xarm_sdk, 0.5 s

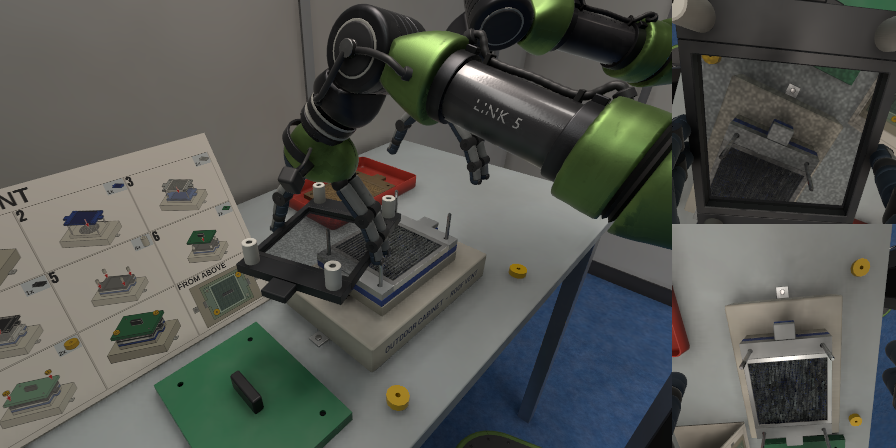R 360 -115 208, 0 0 -100, -94 34 0, 126, tips 0 -85 139, 12 84 140, -12 84 140. L 437 122 185, 0 1 -100, 100 -1 0, 126, tips 0 77 144, 12 -77 145, -12 -77 145. Base. Camera 223 491 467, 40 -75 -53, -89 -45 -4
right.set_servo_cartesian([359.5, -115.0, 207.8, -179.9, -0.2, -110.2])
right.set_gripper_position(850)
right.move_thumb(0.0, -85.4, 139.2)
right.move_index(11.5, 83.9, 140.4)
right.move_middle(-11.5, 84.1, 140.5)
left.set_servo_cartesian([436.5, 121.6, 185.3, -180.0, -0.3, 89.6])
left.set_gripper_position(850)
left.move_thumb(0.0, 76.8, 144.0)
left.move_index(11.5, -76.6, 144.9)
left.move_middle(-11.5, -76.6, 144.9)
base.move(0.0, 0.0, 0.0)

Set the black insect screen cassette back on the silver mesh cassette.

right.set_servo_cartesian([312.5, -237.9, 200.1, -179.8, -0.5, -110.2])
right.move_thumb(0.0, -85.7, 138.7)
right.move_index(11.5, 83.7, 140.1)
right.move_middle(-11.5, 83.7, 140.8)
left.set_servo_cartesian([400.7, 1.5, 174.3, -180.1, 0.2, 72.4])
left.set_gripper_position(821)
left.move_thumb(0.0, 47.6, 151.3)
left.move_index(11.5, -49.9, 151.8)
left.move_middle(-11.5, -51.0, 151.8)
base.move(0.0, 0.2, 0.0)
